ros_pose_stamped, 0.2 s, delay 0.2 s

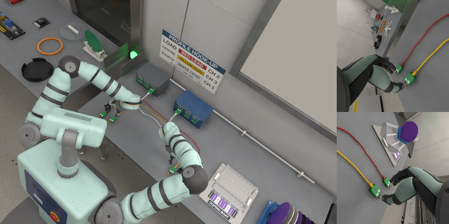R 463 -266 848, -29 0 -96, -1 -100 1, 38, tips 13 14 104, 17 65 105, 4 65 105. L 469 156 848, -29 1 -96, -1 -100 -1, 39, tips 13 -14 104, 18 -65 106, 4 -65 105. Base. Camera 93 -355 1900, 47 24 -85, 62 -77 12
right_pose: {position: {x: 0.4626, y: -0.2660, z: 0.8483}, orientation: {x: 0.989, y: -0.006, z: -0.148, w: 0.002}}
right_gripper: {position: 0.0385}
right_thumb: {thumb_x: 0.0127, thumb_y: 0.0138, thumb_z: 0.1043}
right_index: {index_x: 0.0174, index_y: 0.0645, index_z: 0.1055}
right_middle: {middle_x: 0.0039, middle_y: 0.0652, middle_z: 0.1051}
left_pose: {position: {x: 0.4691, y: 0.1563, z: 0.8480}, orientation: {x: -0.989, y: 0.002, z: 0.148, w: 0.003}}
left_gripper: {position: 0.0385}
left_thumb: {thumb_x: 0.0131, thumb_y: -0.0139, thumb_z: 0.1044}
left_index: {index_x: 0.0182, index_y: -0.0651, index_z: 0.1056}
left_middle: {middle_x: 0.0036, middle_y: -0.0649, middle_z: 0.1055}
base: {forward: 0.0000, left: 0.0000, turn_left: 0.000}

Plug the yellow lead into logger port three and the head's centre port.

right_pose: {position: {x: 0.4673, y: -0.2642, z: 0.8017}, orientation: {x: 0.989, y: -0.005, z: -0.149, w: -0.004}}
right_gripper: {position: 0.0384}
right_thumb: {thumb_x: 0.0126, thumb_y: 0.0139, thumb_z: 0.1043}
right_index: {index_x: 0.0173, index_y: 0.0644, index_z: 0.1054}
right_middle: {middle_x: 0.0038, middle_y: 0.0653, middle_z: 0.1050}
left_pose: {position: {x: 0.4714, y: 0.1560, z: 0.8029}, orientation: {x: -0.989, y: 0.008, z: 0.148, w: -0.002}}
left_gripper: {position: 0.0381}
left_thumb: {thumb_x: 0.0131, thumb_y: -0.0143, thumb_z: 0.1051}
left_index: {index_x: 0.0182, index_y: -0.0650, index_z: 0.1057}
left_middle: {middle_x: 0.0036, middle_y: -0.0648, middle_z: 0.1055}
base: {forward: 0.0002, left: 0.0000, turn_left: 0.000}
